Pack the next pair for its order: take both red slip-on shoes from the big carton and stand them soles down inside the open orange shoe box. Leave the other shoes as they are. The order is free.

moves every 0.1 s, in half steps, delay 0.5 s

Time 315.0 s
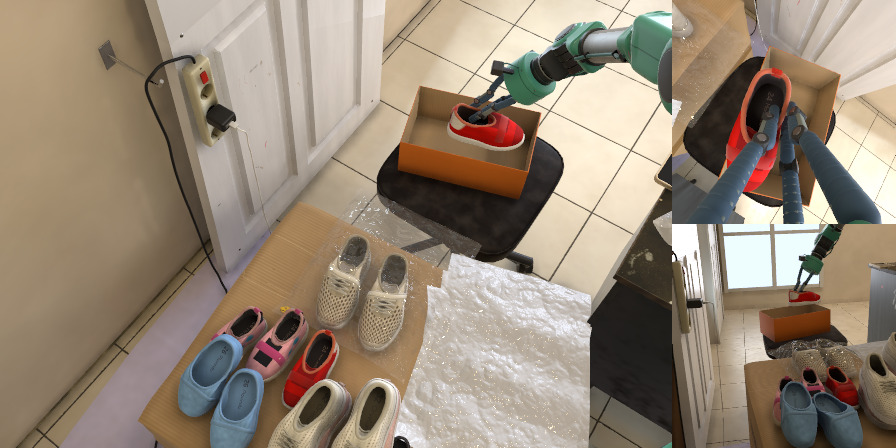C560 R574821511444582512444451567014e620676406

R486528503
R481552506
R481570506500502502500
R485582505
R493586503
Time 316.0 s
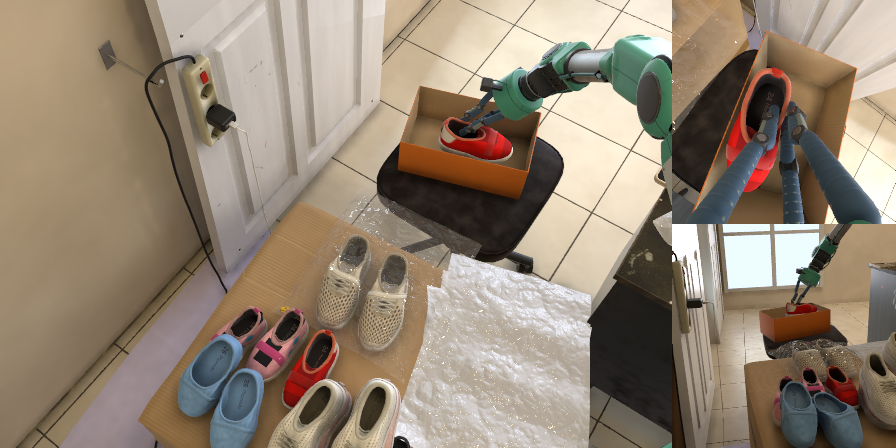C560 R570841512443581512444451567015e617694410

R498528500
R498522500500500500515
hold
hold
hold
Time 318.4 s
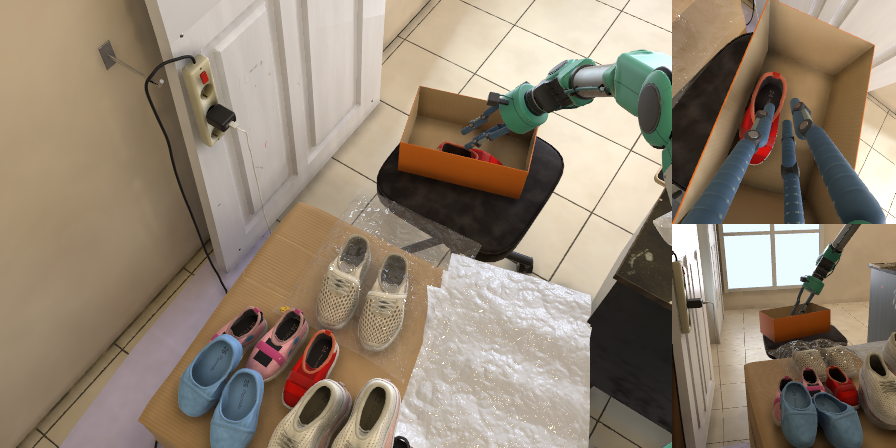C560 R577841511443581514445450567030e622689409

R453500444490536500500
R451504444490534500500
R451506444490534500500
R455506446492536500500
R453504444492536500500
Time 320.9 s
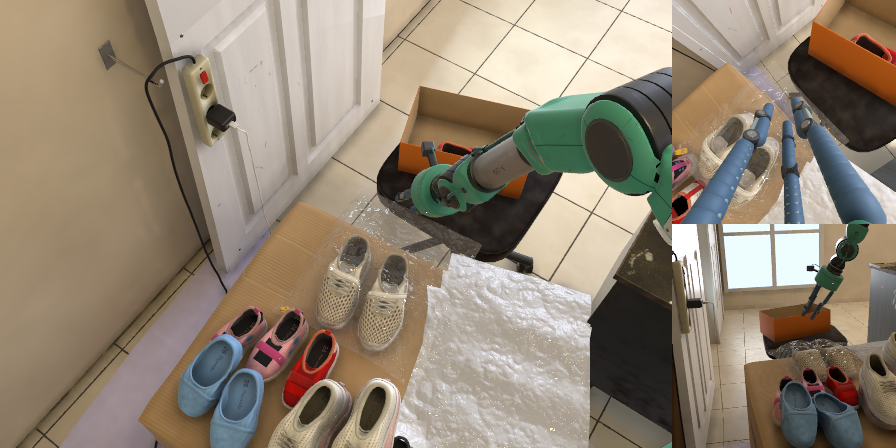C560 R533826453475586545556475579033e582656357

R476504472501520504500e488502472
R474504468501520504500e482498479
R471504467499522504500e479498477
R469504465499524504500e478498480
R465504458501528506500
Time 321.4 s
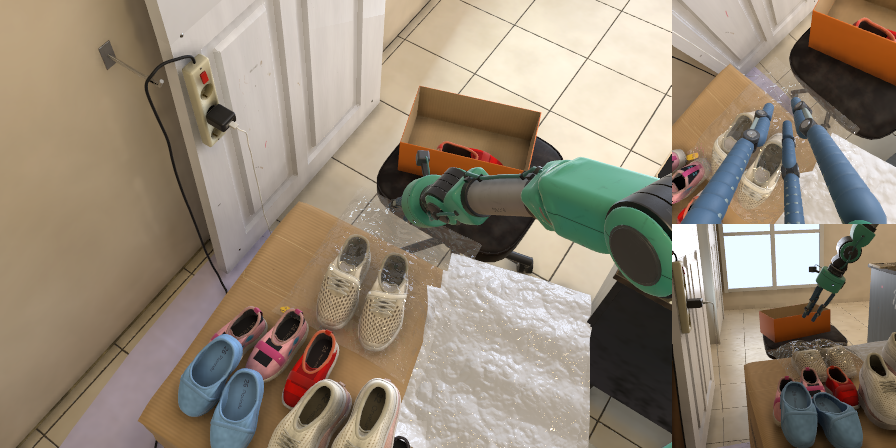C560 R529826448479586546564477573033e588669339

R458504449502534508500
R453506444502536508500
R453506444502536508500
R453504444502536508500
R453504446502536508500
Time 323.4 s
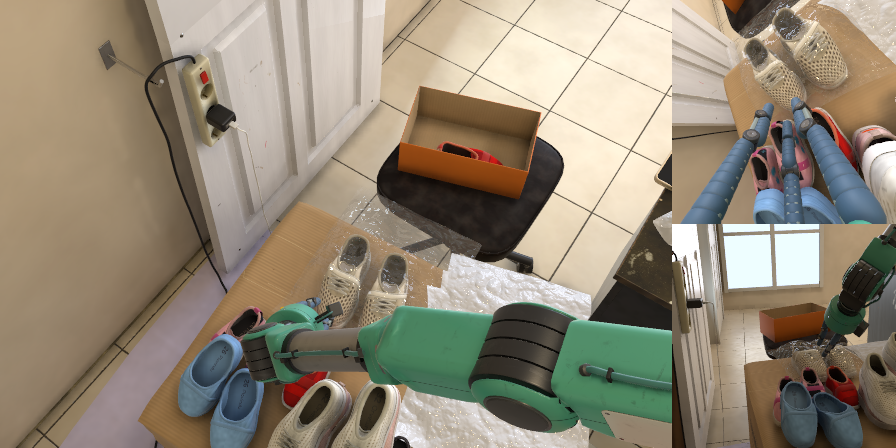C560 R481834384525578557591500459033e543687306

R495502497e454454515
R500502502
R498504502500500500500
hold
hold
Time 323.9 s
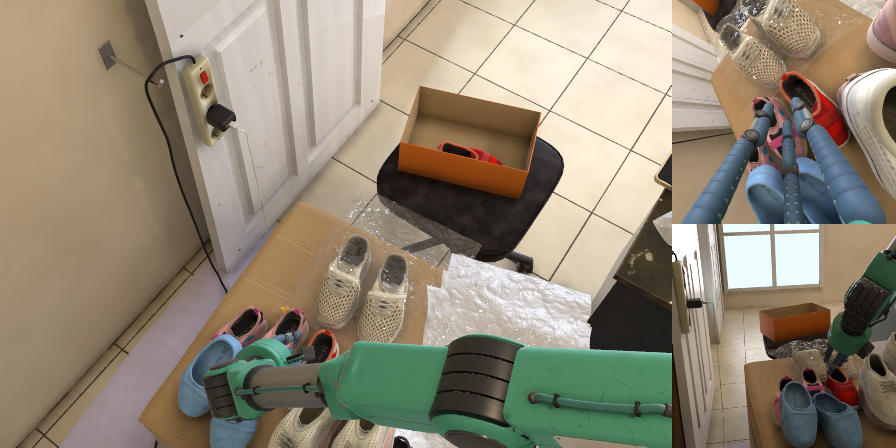C560 R472839372530578554586503448033e537693302

R501512504
R504528509
R507544513498500498500
R507550515
R507546515
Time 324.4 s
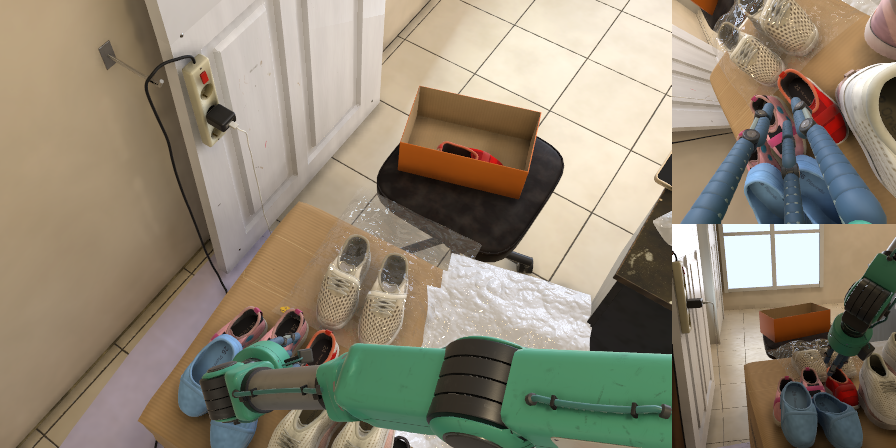C560 R472839372530578554586503448033e537693302

R509540515
R507534515
R507532515
R507526513
R504520509
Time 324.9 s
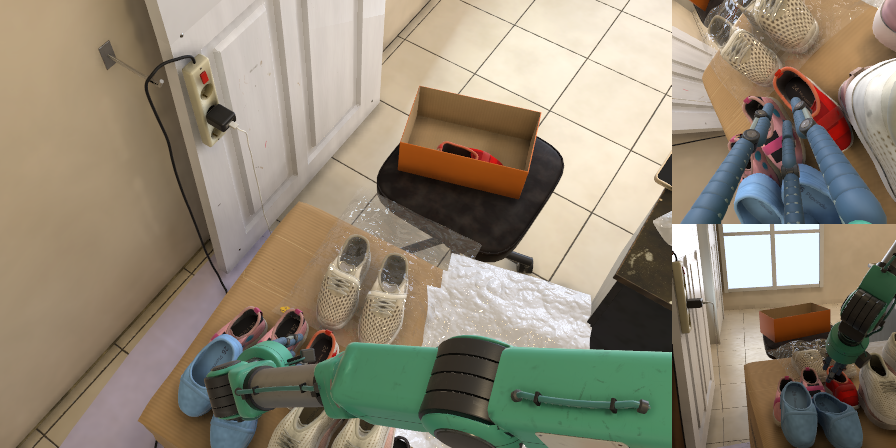C560 R474849375531579553585502448033e534700305

R501512504
hold
hold
R500502502500500500481
hold
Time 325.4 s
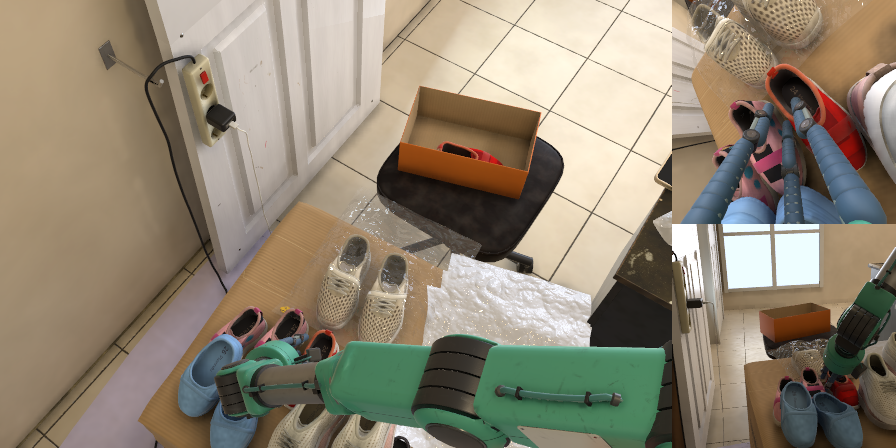C560 R476857379531579553585502448033e534706308

R502502500
hold
hold
R498502500500500500492
R498502500500500500492
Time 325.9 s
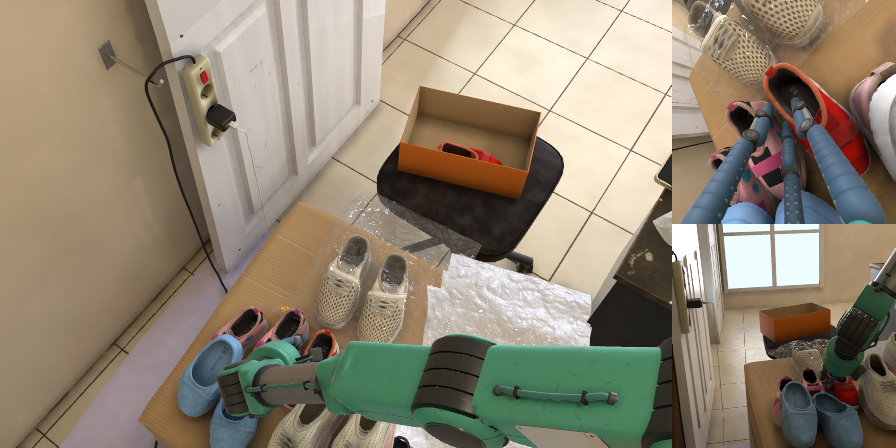C560 R476857379530579554586502448033e534706308

R500502500498500500492
Re506504499
hold
hold
R501484506
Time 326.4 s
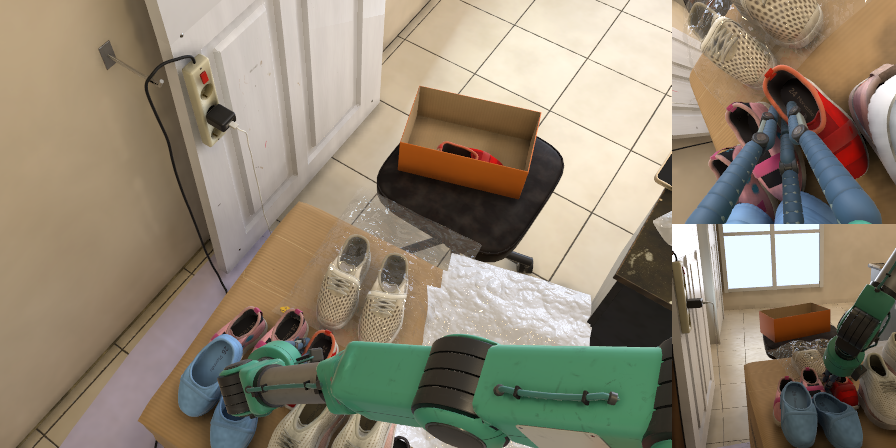C560 R476857379531579554585502448015e534706308

R503464514
R504448520
R508442523500500498500e521458504
R515434528500494498500
R521428535498490498500
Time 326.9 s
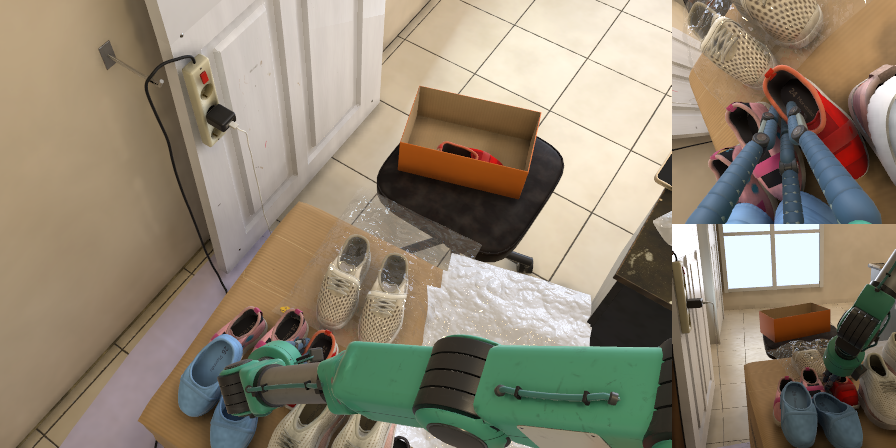C560 R477857379531579553586502448015e535705308

R531424543498486498500
R534420552498482500500
R542428561496478501500
R550442570496476501500
R557458577496474501500
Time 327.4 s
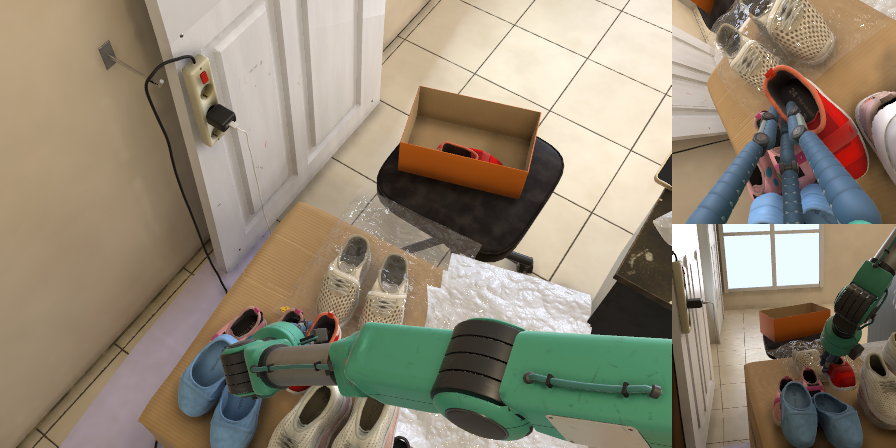C560 R480841385528579554587502451014e542690310

R560470580494474501500
R561484584494474501500
R563492586494474501500
R563498586494474503500
R561500586494474503500
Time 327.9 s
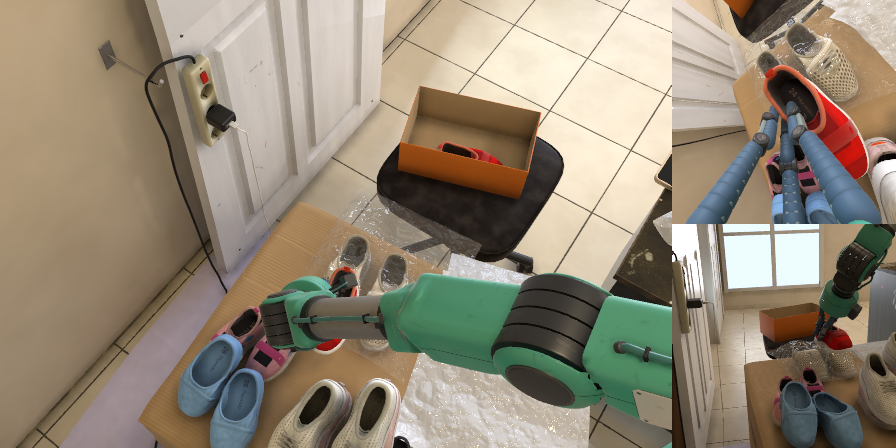C560 R491822402515582556596502471014e559671315

R563502584494474503500
R563502586495474505500
R565502585495474507500
R565504585497474507500
R563502584499474506500
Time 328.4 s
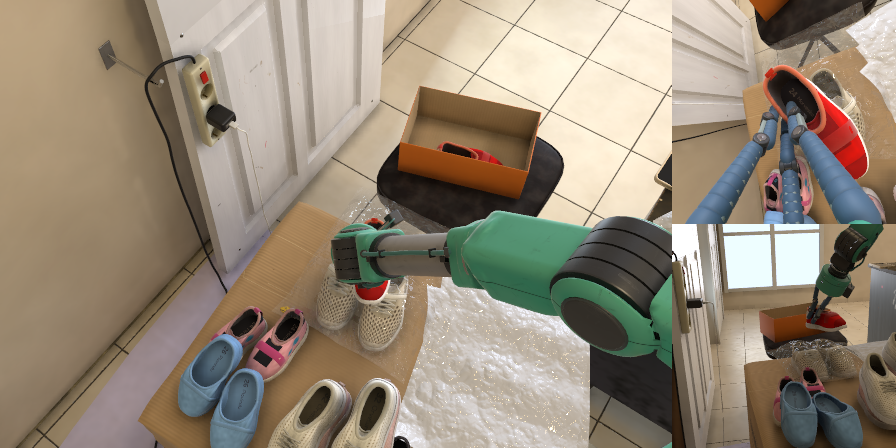C560 R508818426499585553600504496014e572662327

R563500586499474506500
R561502584499474506500
R563502584501472506500e547492595
R564502590503470506500
R571498596503466506500
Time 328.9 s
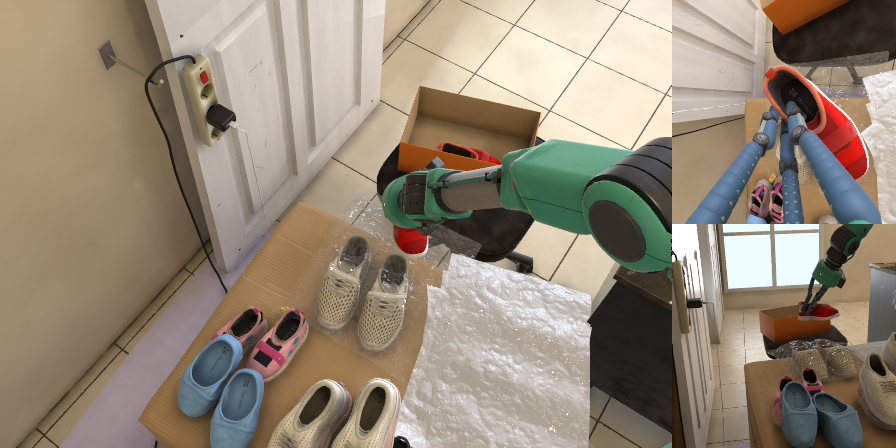C560 R526819449481586547597510521014e581653351

R569500593503468507500
R563500586507468505500
R564498588511468504500
R564500588511466504500
R563500586513466502500
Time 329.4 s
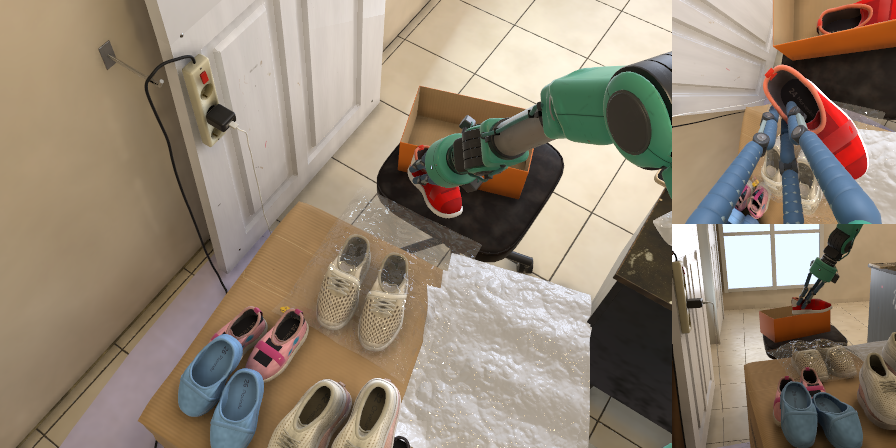C560 R543819472465585540588514546014e593651378

R563500584512466500500
R560500578514468497500
R555502575516468497500
R547502564514472497500
R538502552512480498500
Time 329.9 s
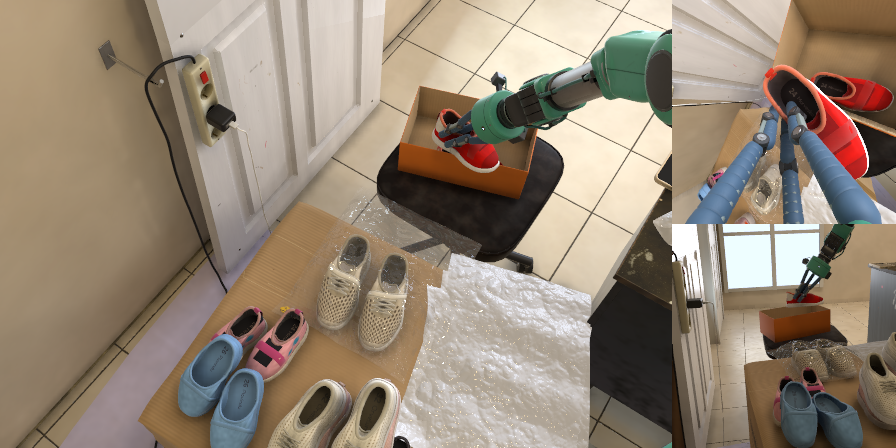C560 R560819496449580531567514573014e610663394

R525500536509486496500
R515500524506492497500
hold
R503500504502500500500
hold
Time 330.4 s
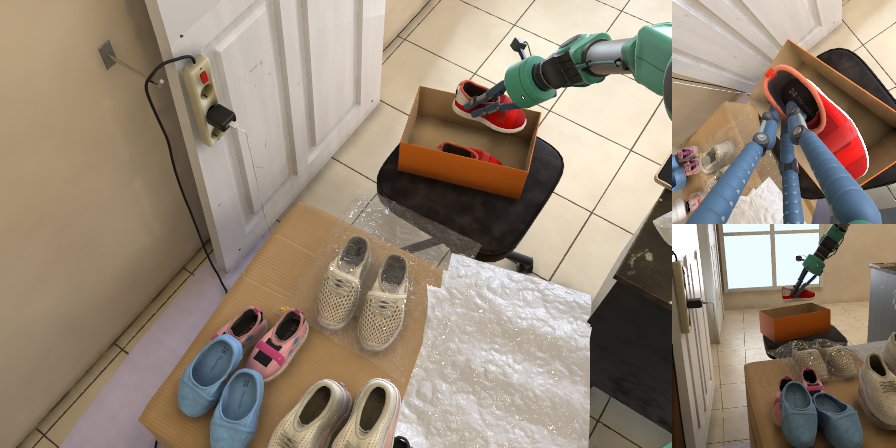C560 R575819516442578524542504590014e622679402

hold
R491516504
R481532508
R477554508502498498500
R477564508
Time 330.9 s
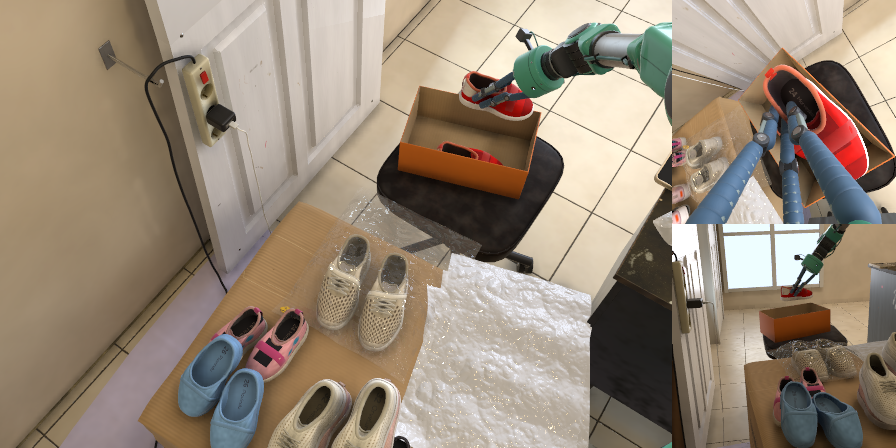C560 R578819520442578524537499593014e623682403

R481574506
R488578502
R494576501
R498574500
R500564500
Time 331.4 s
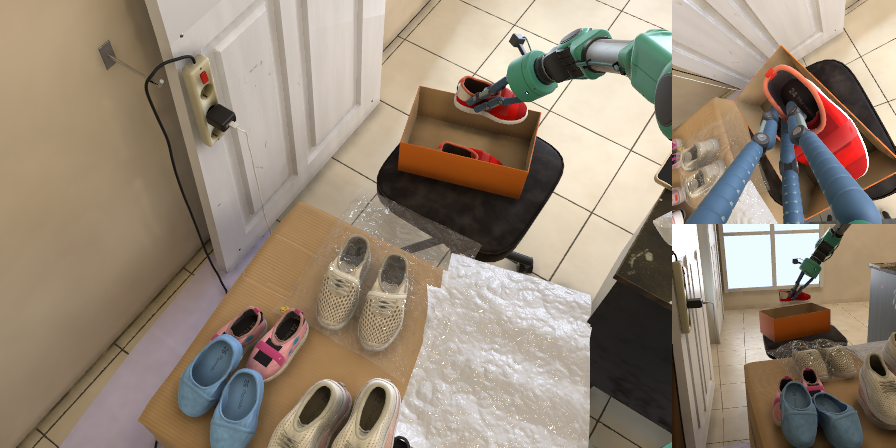C560 R575827521442578523536499593014e621691405

R500554500
R498544500
R498538500
R500528500
R500522502500500500516
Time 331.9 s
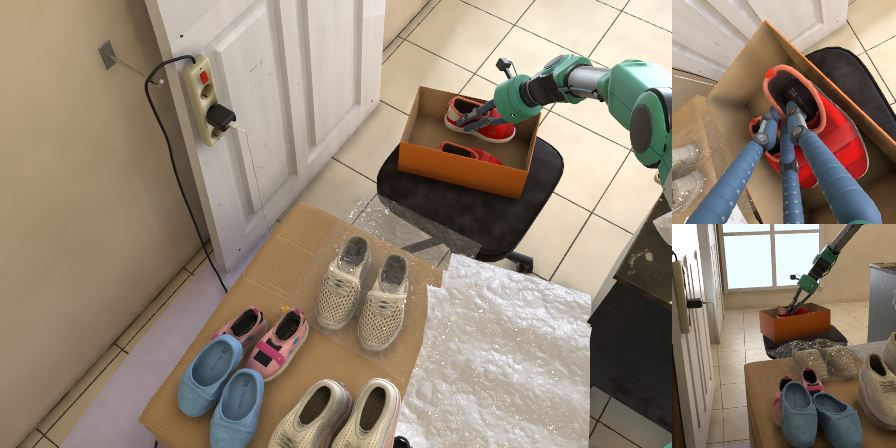C560 R573848522442578523536499593014e620710407

hold
hold
hold
hold
hold
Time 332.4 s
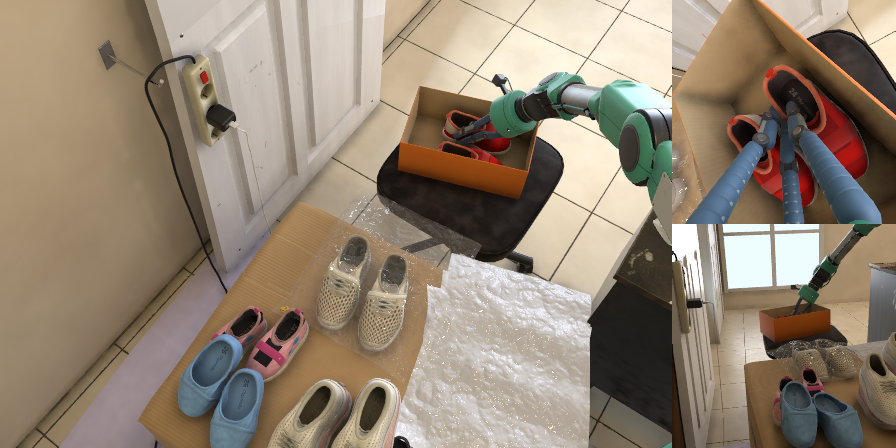C560 R573858522442578524536499593014e620719407

R500502500
hold
hold
hold
R507486497
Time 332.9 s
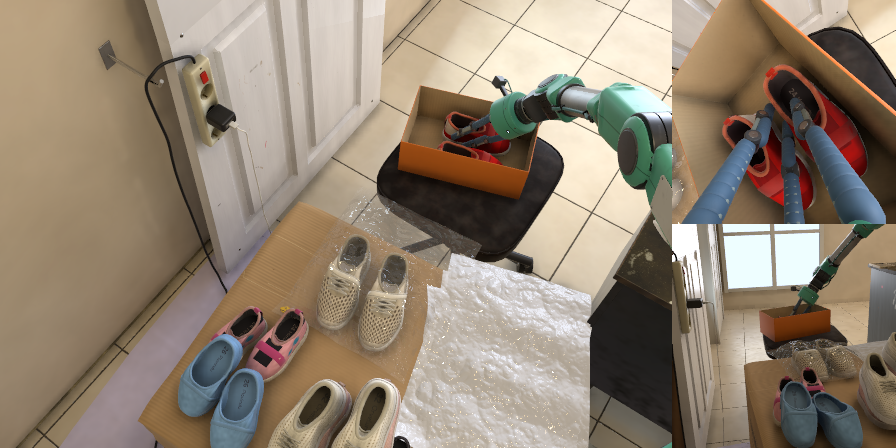C560 R573858522442578523536499593031e620719407

R515466493
R521446492
R522440490500500498507
R523422492
R521408492498500500514
R518400486
R518402476498498498540
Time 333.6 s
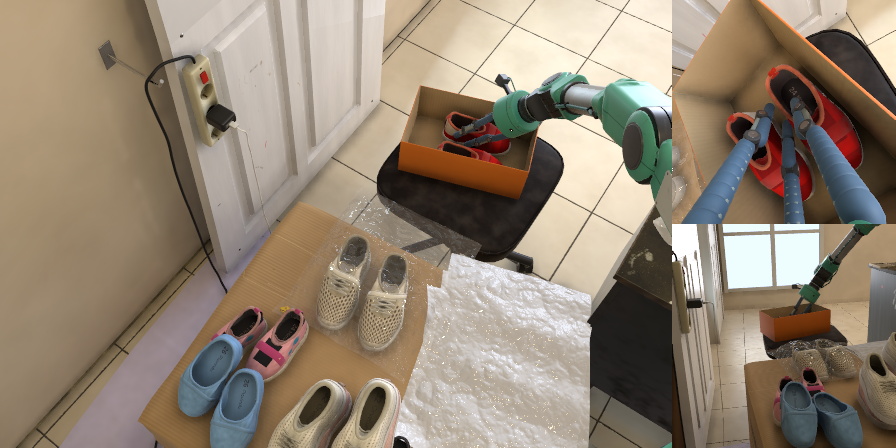C560 R575853521442578524536498593031e621710407

R517408462498498498535
R515416452498498500540
R511434451498498500522
R508450456498498498514
R504470467
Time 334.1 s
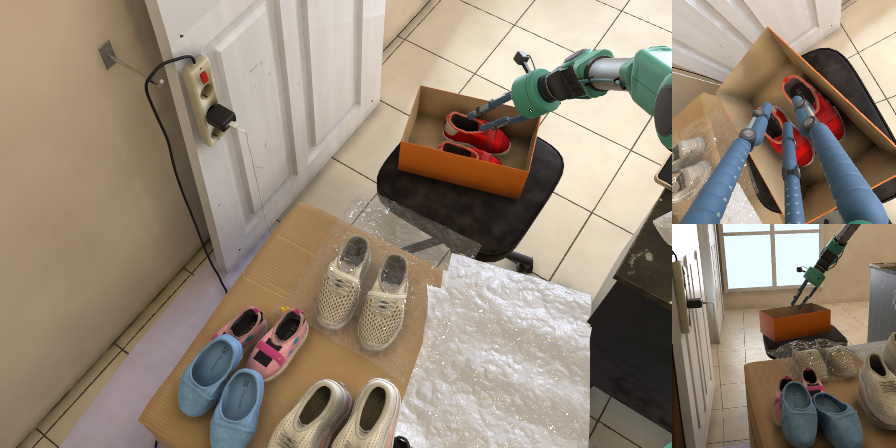C560 R581829517442578525537498593049e625684403

R502482479
R500494490
R500498498
hold
hold
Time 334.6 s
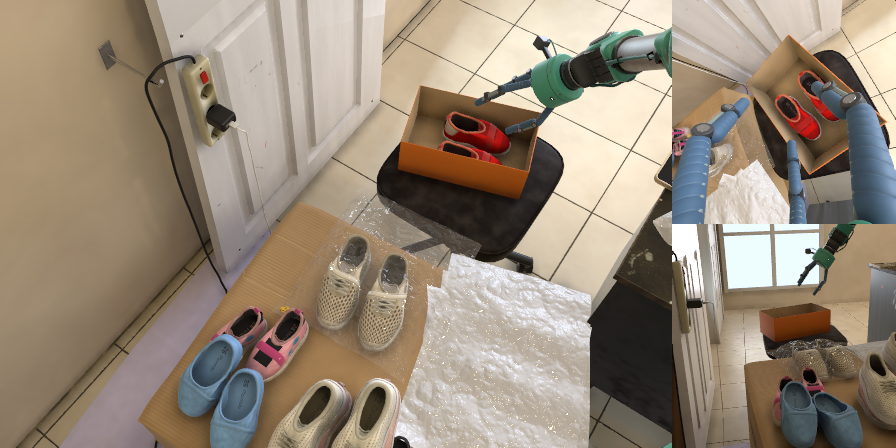C560 R585810505443578525537497593110e626662395

hold
hold
hold
hold
hold
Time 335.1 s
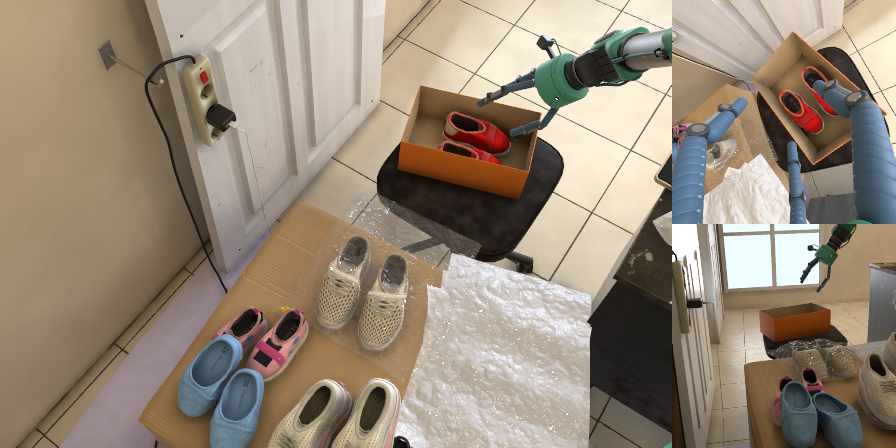C560 R585808503443578524536498593110e627661395

hold
hold
hold
hold
hold
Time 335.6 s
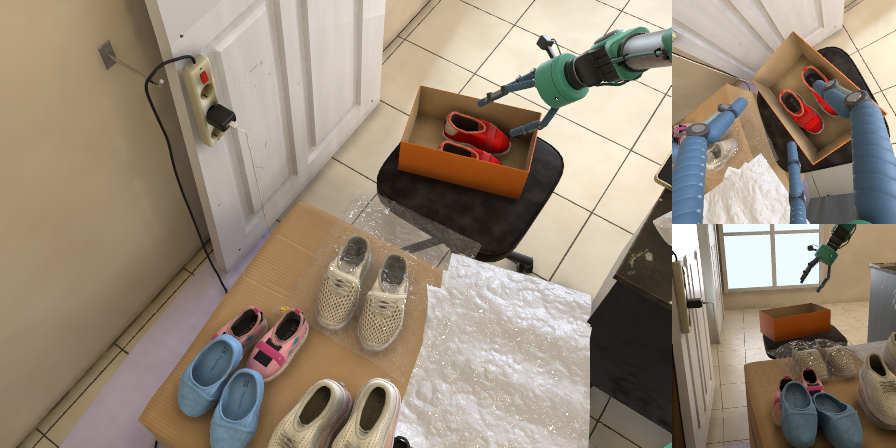C560 R585808503443578524536498593110e627661395

hold
hold
hold
hold
hold
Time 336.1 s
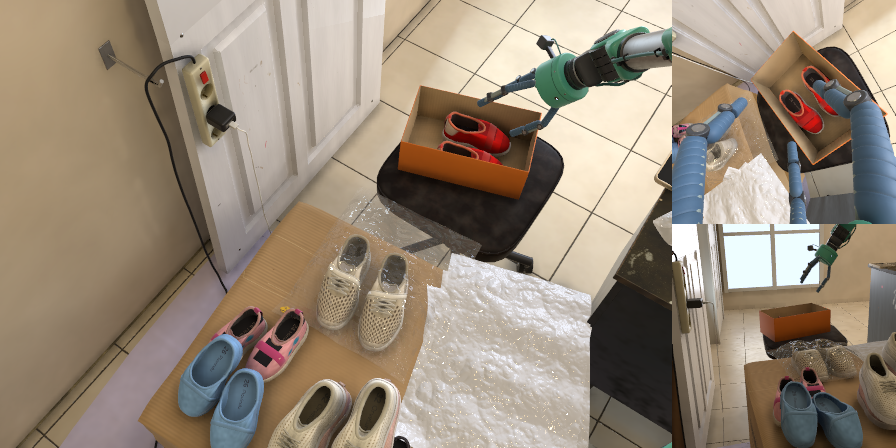C560 R585808503443578524536498593110e627661395

done
